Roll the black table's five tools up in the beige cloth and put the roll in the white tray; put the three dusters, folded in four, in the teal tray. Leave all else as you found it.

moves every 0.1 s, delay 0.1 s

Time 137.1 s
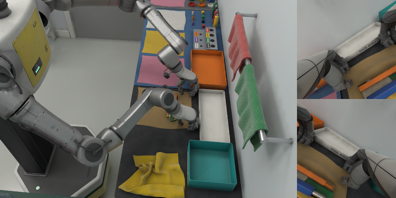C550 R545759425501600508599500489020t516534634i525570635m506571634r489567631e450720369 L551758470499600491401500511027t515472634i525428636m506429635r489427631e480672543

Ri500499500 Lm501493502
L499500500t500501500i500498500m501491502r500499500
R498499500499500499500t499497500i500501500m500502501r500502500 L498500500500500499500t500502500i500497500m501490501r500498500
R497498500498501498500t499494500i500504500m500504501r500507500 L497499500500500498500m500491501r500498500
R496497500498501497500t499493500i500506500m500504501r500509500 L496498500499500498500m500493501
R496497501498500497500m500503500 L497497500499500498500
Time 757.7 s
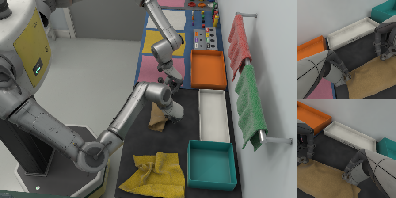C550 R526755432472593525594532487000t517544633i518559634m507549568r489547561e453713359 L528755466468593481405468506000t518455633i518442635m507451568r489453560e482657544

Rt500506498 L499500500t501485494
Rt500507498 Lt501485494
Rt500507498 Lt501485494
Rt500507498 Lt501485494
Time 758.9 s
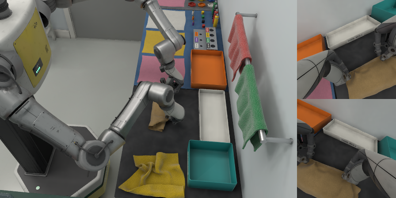C550 R527756432470592525593534487000t518544634i518559635m507549568r489547561e454713360 L528755466465592481406466506000t518455633i518442635m507451568r489453560e482659543

Rt500507498 Lt501484493
Rt500507498 Lt501484494
Rt500508497 Lt501484494
Rt500508497i501492497 Lt501484494
Rt500505498i501494498m500499501r500499501 Lt501488495i503515494m500501501r500500501
Rt499497499i500502499m500500502r500498505 L499499500500500499500t499499499i500503498m500500502r500502505
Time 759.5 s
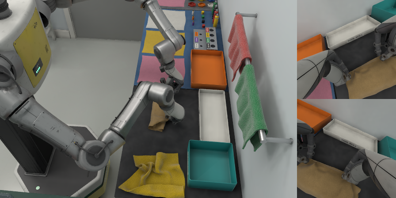C550 R527756432470592525593534487000t517544634i518559635m507549568r489547561e454713360 L528755466465592481406466506000t518455633i518442635m507451568r489453560e482659543

R499499500500500498500t498489500i499509500m500497508r500499506 L499499499500500498500t498511501i499491500m500503508r500504508
R500499500499500496500t498487501i499512501m500499507r500497508 L499499499500500497500t498514501i498488500m500501507r500503508
R500499499499500495500t498489501r500498507 L500499499500500495500t497515501i498486501r500501506
R500500499499500495500t499495500m500500502 L501499500500500494500t499508501i499493501m500500502r500500504
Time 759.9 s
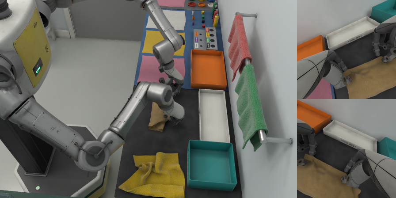C550 R527756432474593524595530487010t515532634i517570635m507547576r489543570e453713359 L529755466470593480405470506009t516467634i517431635m507453576r489457569e482658544

R500500500500500495500i499501500m499500502 L500500500500500494500t499502500m499500502
R500499500500500494500m499500502 L500500500500500494500i500501500m499500502
R501499499499500494500m500500502 L500500499500500494500m500500502
R501499499499500494500m500500502 L500499499500500495500m500500502e502496496
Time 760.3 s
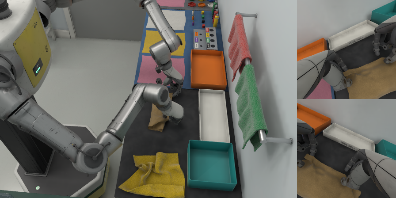C550 R528756432482595523597522487012t515531634i516571635m507547578r489543572e451715359 L530756466478595480403478506013t515470634i517429635m507453578r489457571e482657544

R500500500499500494500m500500502 L500499499500500495500m500500503e501498498
R500501500500500494500m500500502 L501499499500500494500t500497500i500503500m500500502e501502497
R500500499500500494500t500498500i500502500 L501501500500499494500t500498500i500502500
R500500499499500494500 L501501499500500494500t499500500i500500499
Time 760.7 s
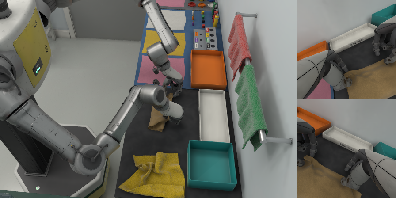C550 R529756432490597523598513486012t515530634i516571635m507547580r489543572e449716358 L531756466485597480401486505010t516468634i517431635m507453580r489457571e482656544

R500501499499500494500 L502501499500500493500t500503500i500497500
R500502499499500494500 L502501499500500493500
R500502499499500494500 L502502500500500494500
R500501499500500494500 L502501500500500495500t500501500
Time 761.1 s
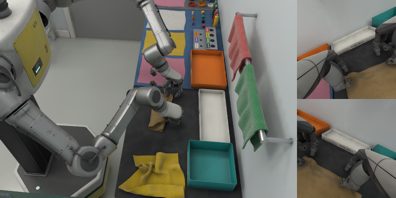C550 R530757431498598521599505486015t515529634i516573635m507547580r489543572e447718357 L532757466494598480400495506014t515471634i517428635m507453580r489457571e482658545

R500500499500500496500 L501500499500500496500
R500500499500501497500 L500500499500500497500
hold
hold
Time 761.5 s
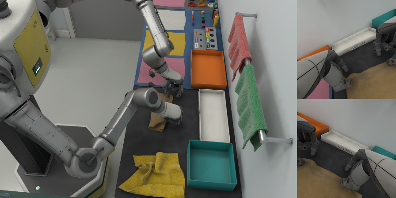C550 R530758431503598521599500486015t515529634i516573635m507547580r489543572e445720357 L533757465498598479400500506014t515471634i517428635m507453580r489457571e481659545

L499499500t500501500
R499498500t499496500i500504500 L499498500t499505500i499495500
R499497499t499494500i500506500 L500497500t499506500i499494500
R501495499 L501495500
R502493499 L502493500i500497500
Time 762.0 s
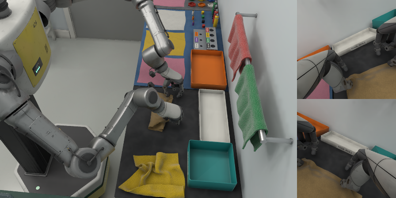C550 R530757431503598521599500486021t514525634i516577636m507547580r489543572e445720357 L534757465498598479400499506021t514476634i516423635m507453580r489457571e481659545

R502491498 L502491500
R502490498 L503490501
R501491498 L502490501
R499491497499500500500t500499500i500501500 L500492501t500502500i500498500
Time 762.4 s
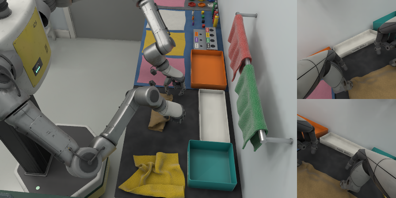C550 R532754430503598521599500486023t514523634i516579636m507547580r489543572e447718356 L535753466498598479400500506023t514477634i516421635m507453580r489457571e481656545

R496493497t499495500i500505500e504495495 L497494501501500499500t499506500i500495500
R493494496499500500500t499492500i500508500e502496494 L494495501t499509500i500492500
R491496495498500500500t498490500i500510500 L491495501t498510500i500490500
R489496496t498489500i500511500 L490496501502501500500t498511500i500489500
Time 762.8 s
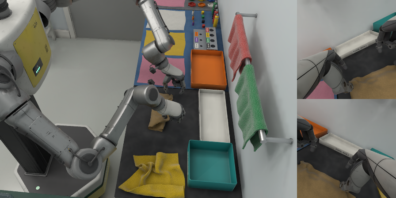C550 R530751429503598519599500485032t513517634i516585636m507547580r489543572e447717354 L534751466499598480400500506033t513483634i516415635m507453580r489457571e481655546

R489497496498499500500t498489500i500511500 L490497501t498511500i500489500
R489497495t499491500i500509500 L490497501502501499500t499509500i500492500
R489497495498500500500 L490497501502500499500
R489497496 L490497501502500500500i500498500
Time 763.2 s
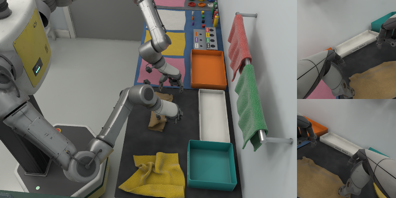C550 R526750427503598517599499486051t511505634i516597636m507547580r489543572e446717352 L530750467500598483400501507051t511496634i516403636m507453580r489457571e480654548

R489497496498500500500 L490497501502501500500
R489497496498500501500 L490497502502501500500
R489497496498500501500 L490497502502501500500
R489497495498500500500 L490497501502500499500
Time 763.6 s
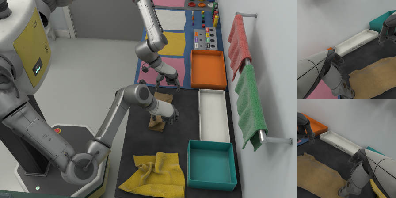C550 R521749425503599514599499486052t511504634i516598636m507547580r489543572e444718350 L526749468500599485400501508053t511497634i516401636m507453580r489457571e480653548

R489497495498500500500 L490497501502500499500
R489497495498500500500 L490497501502501500500e501496499
R490498496498500500500 L491497501502501500500e501496498
R491498497 L492497501e501497499
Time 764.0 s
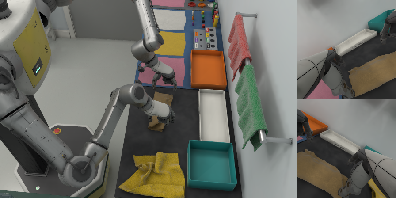C550 R517748423503599511599498486052t511504634i516598636m507547580r489543572e442718348 L522748469501599488400502509053t511497634i516401636m507453580r489457571e480652549

R493498498499500500500 L494498501501500500500
L496499501
R498499499
hold
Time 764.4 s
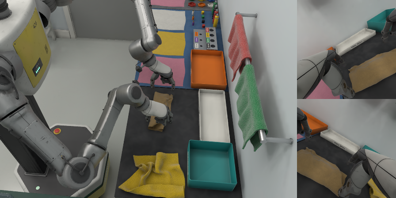C550 R515748422503599510599498486052t511504634i516598636m507547580r489543572e441719347 L521748469501599489400502509053t511497634i516401636m507453580r489457571e480651549

R499499500
hold
Rt500499500i500501500 Lt500502500i500498500
R498500500 L499499499t499504500i500495500
R497501500 L499501499i500496500
R496503501500501500500 L499503498
R494505501500502500500 L498506497500500499500
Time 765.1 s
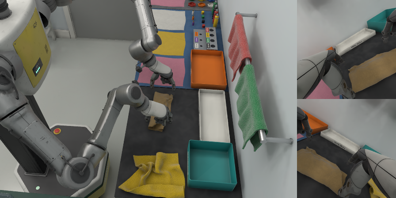C550 R514749422503599510599498485053t511503634i516599636m507547580r489543572e441719347 L521749469501599489400502509059t510501634i516397636m507453580r489457571e480652549

R493507501500502499500 L498507497
R493508501500502499500e496503500 L498508497
R494509501 L498509498
R496509500 L498509499
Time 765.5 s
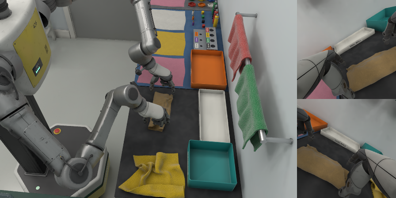C550 R512752423504599510598497483054t511503634i516599636m507547580r489543572e439721348 L520752468501599489400502509059t510501634i516397636m507453580r489457571e480654548

R498509500 L499509499
R499509500 L499508499
R499508500 L499508500
R499507499 L499507500
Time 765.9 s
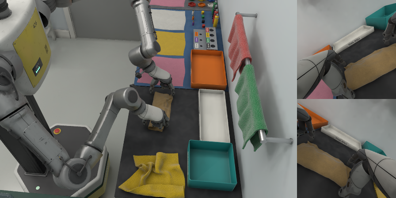C550 R512757423504599510598498483054t511503634i516599636m507547580r489543572e437722348 L520757467501599489400502509059t510501634i516397636m507453580r489457571e481658546

R499505499 L499505500
hold
R499500500 L499500500
hold
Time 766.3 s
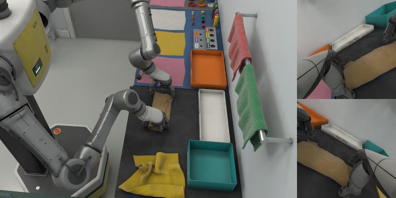C550 R511758423504599510598498483054t511503634i516599636m507547580r489543572e436723348 L520758467501599489400502509059t510501634i516397636m507453580r489457571e481659546

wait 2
R499499501500502500500t500499500 L498499499500499500500t500498500i500502500
R499499502500504500500t500504500i500496500m500500499r500500499 L498499498500497500500t500496501i500504501r500500499
R499499502500505500500t500500499i500499500m499500500r500501500 L498499497500497500500t500499500i500501500r500499500
R500499502500505500500t500501500i500498500 L498499497500497499500t500499500i500501500
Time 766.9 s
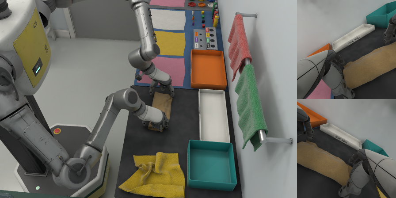C550 R511758423504599510598498478050t511505634i516597636m507547580r489543571e436724350 L520758467502599489400502506055t511498635i516400636m507453580r489457571e481660545

Ri500501500m500500501 Lt500495500i500506500m500500498r500500499
L499499499500499500500t500488501i500512501m500500496r500500497
Rr500499500 Lt500501500i500499500m500500501r500501500
Rt501503500i500497500 Lt499498500i500502500m500500501
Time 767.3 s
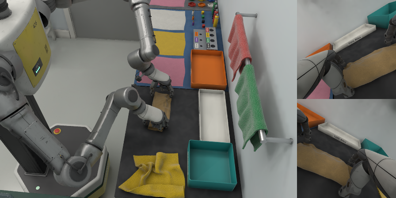C550 R512758424505599510597498476052t511504634i516598636m507547581r489544572e437725351 L520758466502599489400503504045t512492635i516407637m507453578r489457569e481660545

Rt501506500i500494500 Lt500494499i501506499m500500498r500499498
Rt502509500i500491500 Lt500487499i501514499r500500497
Rt502510500i500489500 Lt500487499i501512499r500500497
Rt502510500i500489500 Lt501485498i501513498m500500497r500500497
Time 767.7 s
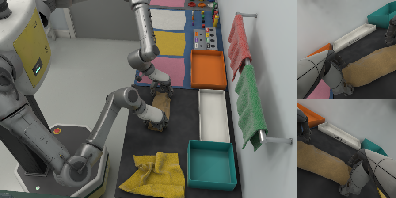C550 R512758424505599510597498476039t512513634i516589636m507547581r489543572e437724351 L520758466502599489400503504032t513483634i517417635m507453576r489457568e481660545

Rt502510500i500490500 Lt501486498i501513498m500500497r500500497
Ri500495500 Lt500488498i500511498m500500497r500499497
Rt499498500i500497500 Lt500490499i500509499m500500497r500499497
Rt500504499i501491498m500500498r500501498 Lt500493499i500506499m500500497r500499497
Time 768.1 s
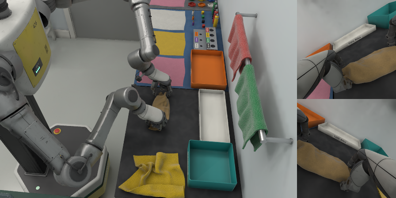C550 R512758424505599510597498476026t514521634i516580636m507547581r489543572e437724351 L520758466502599489400503504011t515469632i518430633m507453572r489456564e481660545

Rt500510498i501484497m500500496r500500497 Lt500496500i500503500m500500497r500499497
Rt501514498i502484497r500500497 L498500500t499500501i499500501m500499497r500499498
Rt500509498m500500496r500500497 Lt499502501i499498501m500498499r500499499
Rt500503500i500497500m500500497r500500497 Lt499502501i499498501m500499501r500500501
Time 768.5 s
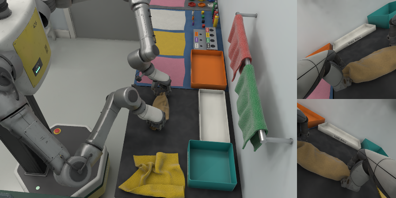C550 R512758424505599510597498476009t515531633i518565633m507547577r489543569e437724351 L520758466502599489400503504008t516467633i517432634m507453569r489455561e481660545

Rt499499501i499501501m500500497r500500497 Lm500500503r500500503
Rt499497501i499503501m500500497r500500497 Li500499501m500501504r500501504
R500499500t499498501i499502501r500501498 L498499500t500501501m500501505r500501504
Rm500501499 Lm500500505r500501504
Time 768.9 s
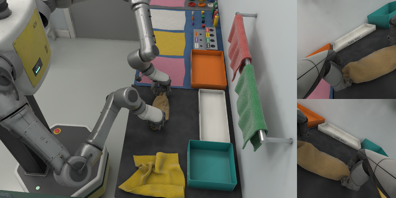C550 R512758424505599510597498476010t515530633i517565634m507547572r489544564e437724351 L519758466502599489400503504011t515468634i517430635m507453573r489455565e481660545

Rt499499501i499501501m500500502r500501501
Rm500500503r500500503 Lm500500503r500500503
Rm500500504 L498499499
Rr500499503
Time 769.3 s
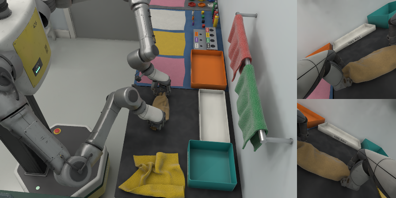C550 R512758424505599510597498476012t515529634i517567635m507547575r489544567e437724351 L519758466502599489400503504011t515469634i517430635m507453577r489456569e481660545

Rm500500503 Lm500500501
Rr500500502 Lr500501501
L498499500m500500501
R500499500
Rm500500501r500500501
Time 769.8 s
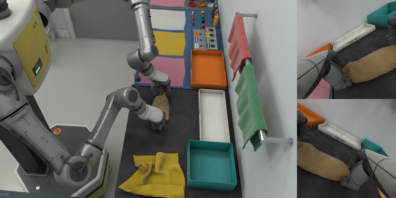C550 R512758424505599510597498476012t515529634i517566635m507547578r489544569e437724351 L519758466502599489400503504011t515469634i517430635m507453578r489457570e481660545

hold
L498499500
hold
hold
Lm499500501
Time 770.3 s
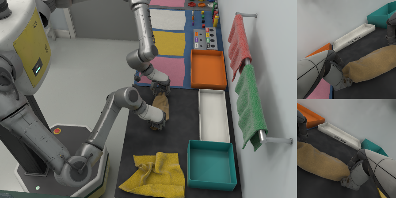C550 R512758424505599510597498476012t515529634i517566635m507547578r489544570e437724351 L519758466502599489400503504011t515469634i517430635m506453579r489457570e481660545

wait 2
Rt501506499i501494499 Lt500495499i500506499
Rt501514496i502486496m500500498r500500498 Lt501486496i501514496m500499497r500499498
Rt502523493i504479492m500500496r500500497 Lt502477492i503522492m501500496r500500497
Rt502522493i504480492r500500497 Lt502478492i504521492r500500497
Rt501517494m500500497r500500497 Lt501484494i503515494m500500497r500500497
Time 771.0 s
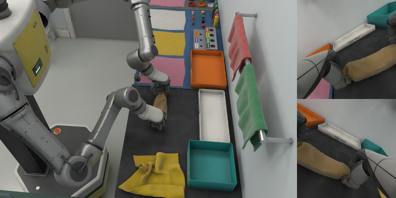C550 R512758424505599510597498476000t517539632i519556632m507547576r489544568e437724351 L519758466502599489400503504000t517459632i518441632m507453576r489456568e481660545

Rt501516494m500500497r500500497 Lt501484494m500500497r500500497
Rt501517494i496486494m500500497 Lt501483494i502515494m500500497r500499497
Rt501518493m500500497r500501497 Lt501483493i502516493m500500497r500499497
Rt501518493m500500497r500501497 Lt501482493i502517493m500500497r500499497
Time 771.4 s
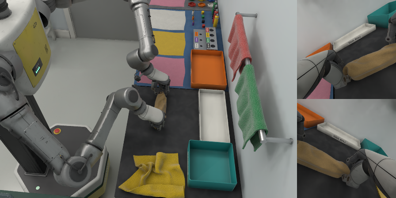C550 R512758423505599510597498475000t517540632i526552632m507547572r489544564e437724351 L519758467502599489400503503000t517458632i520441633m507453572r489456564e481660545

Rt502520493i496485493m500500497 Lt501482493m500500497
Rt502520493m500501498r500501498 Lt501482493m500499497r500499498
Rt502522491i498481490m500501498 Lt502480492i502520491
Rt502521492i504481491m500502499r500501499 L499498499t502479491r500498499
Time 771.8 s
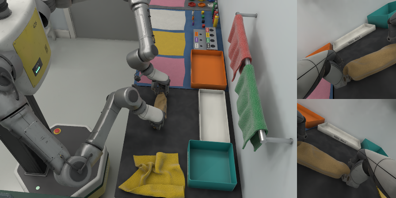C550 R512758424505599510597498476000t517539633i518554634m507547569r489545561e437724351 L519758466502599489400503504000t517458632i520441633m507452568r489455561e481660545

R499497500t502522492 L499497499t502478491i503521491m500499499
R499495500t502522492i504480491 L499496500t502478491
R500494500t502523491i504479490 L499494500t502477490
R500493500t502524490i504478489 L499493500t502476490i504521490
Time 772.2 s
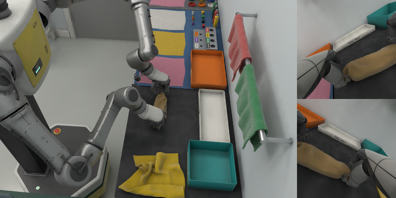C550 R512757424505599510597498476000t517539634i518554634m507549568r489546561e437724351 L519757466502599489400503504000t517459633i518442634m507451567r489453560e481659545

R499492500t503526490i505478489 L499492500t502476490
R499492500t503526489i504477488 L500492500t502476490
R500492500t503527489 L500492500t502476490i504522490
R500493500t503527489i505476488 L500493500t503476490
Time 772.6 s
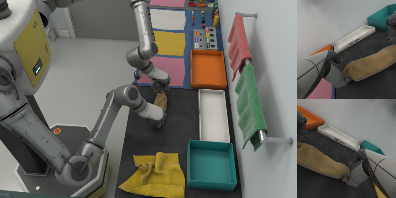C550 R512754424505599510597498476000t517539634i519554634m507549568r489546561e438723351 L519754466502599489400503504000t517458633i518442634m507451567r489453560e481657546

R499493500t503527489 L499493500t502476490
R499493500t503527489 L499493500t502475489i504522489
R499494500t503528488i505476487 L499494499t503475489
Rt503528488 L499496499t502475489
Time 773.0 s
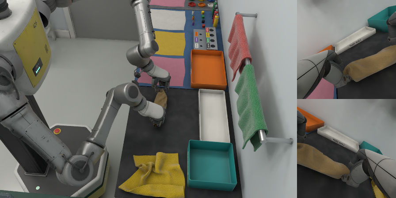C550 R512752424505599510597498476000t517538634i518553634m507549568r489546561e439723351 L519752466502599489400503504000t517459633i518442634m507451567r489453560e481656546

R500498500t503528488 Lt503475489i504523489
Rt503528488e503496498 Lt502475489
Rt503528488 Lt503475489
Rt503528488 Lt503474489
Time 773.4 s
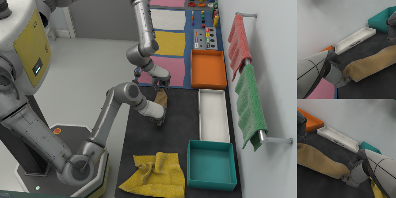C550 R513751424505599510597498476000t517538634i518553634m507549568r489546561e440722351 L519751466502599489400503504000t517459633i518443634m507451567r489453560e481655546

Rt503528488 Lt503474489
Rt503528488 Lt503474489
Rt503528488 Lt503474489
Rt503528488 Lt503474489
Rt503528488 Lt503474489
Rt503528488 Lt503474489
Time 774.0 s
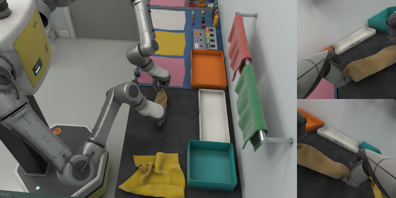C550 R513751424505599510597498476000t517538634i518553634m507549568r489546561e440722351 L519751466502599489400503504000t517459634i518442634m507451567r489453560e481655546

Rt503528488 Lt503474489
Rt503528488 Lt503474489
Rt503528488 Lt503474489
Rt503528488 Lt503474489
Rt503528488 Lt503474489
Rt503528488 Lt503474489
Rt503528488 Lt503474489
Rt503528488 Lt503474488i505524488
Rt503528488 Lt503474488
Rt503528488 Lt503474488
Rt503528488 Lt503474489
Rt503528488 Lt503474489
Rt503529488 Lt503474489
Rt503529488 Lt503474488
Rt503528488 Lt503474488
Rt503528488 Lt503474488
Rt503528488 Lt503474488
Rt503528488 Lt503474489
Rt503528488 Lt503474489
Rt503528488 Lt503474488
R499498500t503528488 L499498500t503474488
R500497499t503528488 L500497500t503474488
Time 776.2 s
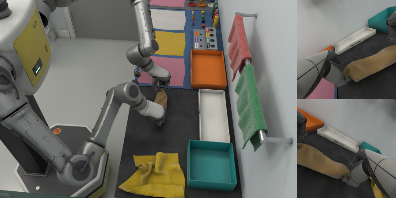C550 R513751424505599510597498476000t517538634i518553634m507549568r489546561e440722351 L519751466502599489400502504000t517459634i518442634m507451567r489453560e481655546

R501495499t503528488 L501495500t503474488
R503493499t503528488 L502493499t503474488
R504492500t503528488 L503492499t503474489
R504492500t503528488 L504491499t503474489
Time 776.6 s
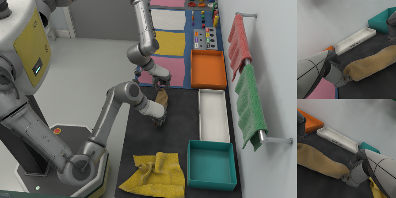C550 R514750423505599510597498476000t517538634i518553634m507549568r489546561e441721351 L520749466502599489400502504000t517459634i518442634m507451567r489453560e481654546

R504491499t503528488 L504491499t503474488
R504491499t503528488 L504491499t503474488
R503492499t503528488 L503492499t503474488
R502493499t503528488 L503493500t503474488
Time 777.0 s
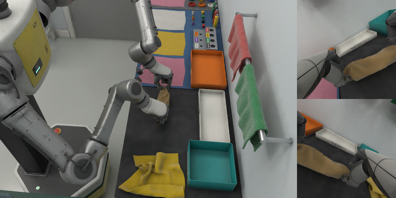C550 R516747423505599510597498476000t517538634i518553634m507549568r489546561e443720351 L522747466502599489400502504000t517459634i518442634m507451567r489453560e481652546

R501495499t503528488 L502495500t503474488
R501496500t503528488 Lt503474489
Rt503528488 L499498500t503474489
Rt503528488 Lt503474488
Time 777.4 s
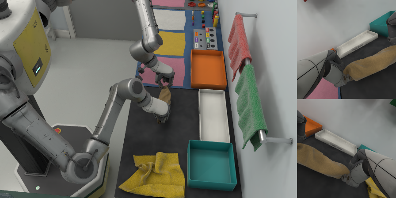C550 R517745423505599510597498476000t517538634i518553634m507549568r489546561e444719352 L523745466502599489400503504000t517459634i518442634m507451567r489453560e481651546

Rt503528488 Lt503474488
Rt503528488 Lt503474488
Rt503528488 Lt503474488
Rt503528488 Lt503474488
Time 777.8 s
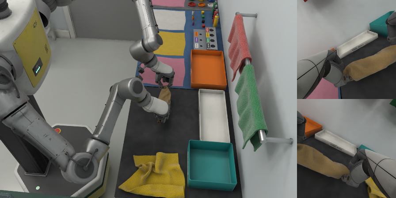C550 R517745423505599510597498476000t517538634i518553634m507549568r489546561e444719352 L523745466502599489400503504000t517459634i518442634m507451567r489453560e481651546

Rt503528488 Lt503474489
Rt503528488 Lt503474489
Rt503528488 Lt503474488
Rt503528488 Lt503474488
Rt503528488 Lt503474488
Rt503528488 Lt503474488
Rt503528488 Lt503474488
Rt503528488 Lt503474489
Rt503528488 Lt503474489
R500499499t503528488 L500498499t503474488
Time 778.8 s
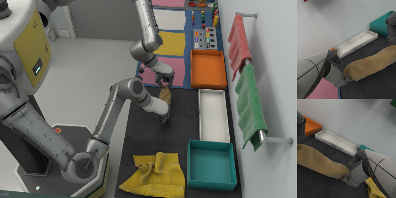C550 R517745423505599510597498476000t517538634i518553634m507549568r489546561e444719352 L523745466502599489400503504000t517459634i518442634m507451567r489453560e481651546

R502499499t503528488 L502498499t503474488
R508498498500500499500t503528488 L508498498t503474488
R514497498t503528488 L514498498t503474488
R519497497t503528488 L519497497500500499500t503474488
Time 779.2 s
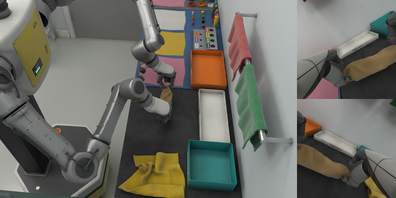C550 R520745422505599510597497476000t517538634i518553634m507549568r489546561e445718352 L526745465502599489400502504000t517459634i518442634m507451567r489453560e482651545

R521497497500500499500t503528488 L520496497t503474489
R522496496t503528488e512490503 L521496496500500499500t503474489
R523496497t503528488e512489503 L522496496t503474488
R523496496500500499500t503528488e511490504 L522496496500500498500t503474488
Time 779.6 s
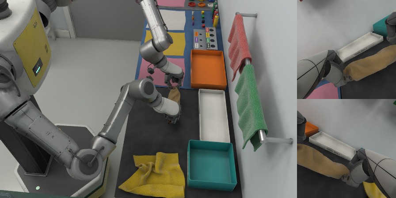C550 R530744421506599509597497476000t517538634i518553634m507549568r489546561e449714353 L536744463503599490400503504000t517459634i518442634m507451567r489453560e483650541

R522496496500500498500t503528488e510492505 L522496497t503474488
R522496496t503528488 L522496497t503474488
R522496497t503528488 L522496497t503474489
R522498497500500499500t503528488 L521497496t503474489
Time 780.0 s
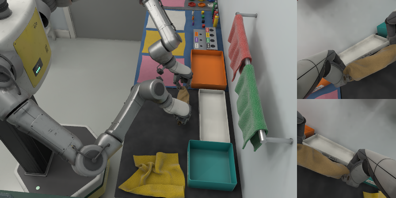C550 R541743420507599509597496476000t517538634i518553634m507549568r489546561e454711355 L546743462504599490400504504000t517459634i518442634m507451567r489453560e485651537

R521499497t503528488 L521499497t503474488
R521499497t503528488 L520499497t503474488
R521499497t503528488 L520500498t503474488
R521499497t503528488 L520500497t503474488
